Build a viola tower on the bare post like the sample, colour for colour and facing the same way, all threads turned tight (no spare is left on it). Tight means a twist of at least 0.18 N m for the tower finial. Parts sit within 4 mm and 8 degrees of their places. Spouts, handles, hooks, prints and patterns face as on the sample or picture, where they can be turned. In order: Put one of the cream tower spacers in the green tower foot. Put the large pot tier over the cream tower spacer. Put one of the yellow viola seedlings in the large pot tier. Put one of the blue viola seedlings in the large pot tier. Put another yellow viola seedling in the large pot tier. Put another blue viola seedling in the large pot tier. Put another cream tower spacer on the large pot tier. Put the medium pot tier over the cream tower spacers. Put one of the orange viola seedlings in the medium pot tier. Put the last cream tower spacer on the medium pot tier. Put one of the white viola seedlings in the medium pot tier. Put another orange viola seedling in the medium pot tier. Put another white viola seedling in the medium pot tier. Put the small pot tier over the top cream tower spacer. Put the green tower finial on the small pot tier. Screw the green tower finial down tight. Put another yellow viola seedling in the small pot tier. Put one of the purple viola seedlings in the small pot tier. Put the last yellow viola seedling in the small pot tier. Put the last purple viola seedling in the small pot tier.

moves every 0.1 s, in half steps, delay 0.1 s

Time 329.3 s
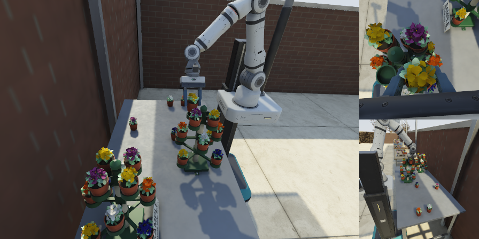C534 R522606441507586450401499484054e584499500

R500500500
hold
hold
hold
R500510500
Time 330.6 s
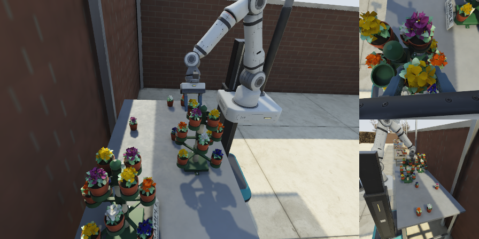C534 R523614441508586450401499483054e580501498

hold
hold
hold
hold
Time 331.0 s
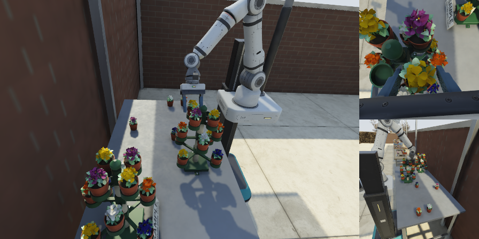C534 R522615441508586450401499483066e580501498

R500480506
R499460510
R498442517503502500500
R497438519
R490448526504504501500
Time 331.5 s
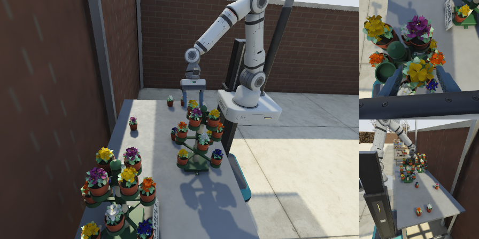C534 R522608443508587451401499484066e584499500

R482466538504506501512
R464490554506510500500
R446512565508512500500
R430534571510514501500
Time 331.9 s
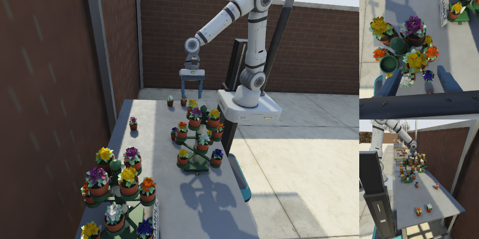C534 R519601450505588453401499488074e588498504

R421548569513518501500
R417558565514520499500
R415564558514522499500
R413568553516524501500
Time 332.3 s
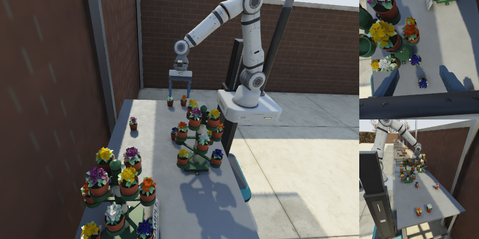C534 R501611465500592461400500501078e572503504

R413570551517526499500
R413570548518526498500
R414572546518526498500
R414572546518526498500
